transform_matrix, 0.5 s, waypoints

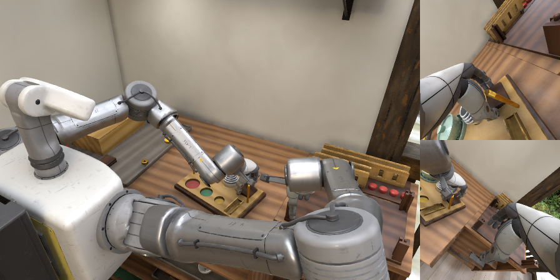R 446 -442 176, 0 0 -100, 100 9 0, 70, tips 12 8 134, 25 94 136, 6 94 135, -11 94 131. L 580 -236 45, 5 13 -99, -98 20 -3, 53, tips 13 -15 134, 26 -84 135, 7 -84 135, -12 -47 60. Base. Camera -247 -572 866, 71 41 -57, 49 -87 -2
right matrix: -0.094 0.996 0.002 0.446 0.996 0.094 0.001 -0.442 0.000 0.002 -1.000 0.176; gripper: 0.070; thumb: 0.012 0.008 0.134; index: 0.025 0.094 0.136; middle: 0.006 0.094 0.135; ring: -0.011 0.094 0.131
left matrix: -0.198 -0.979 0.054 0.580 -0.971 0.204 0.128 -0.236 -0.137 -0.027 -0.990 0.045; gripper: 0.053; thumb: 0.013 -0.015 0.134; index: 0.026 -0.084 0.135; middle: 0.007 -0.084 0.135; ring: -0.012 -0.047 0.060
base: 0.000 0.000 0.000

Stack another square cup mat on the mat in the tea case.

right thumb: 0.011 0.007 0.134; middle: 0.006 0.093 0.135
left matrix: -0.232 -0.971 0.058 0.578 -0.963 0.238 0.127 -0.224 -0.137 -0.026 -0.990 0.125; gripper: 0.069; thumb: 0.012 -0.009 0.134; index: 0.026 -0.093 0.135; middle: 0.007 -0.092 0.135; ring: -0.011 -0.043 0.070
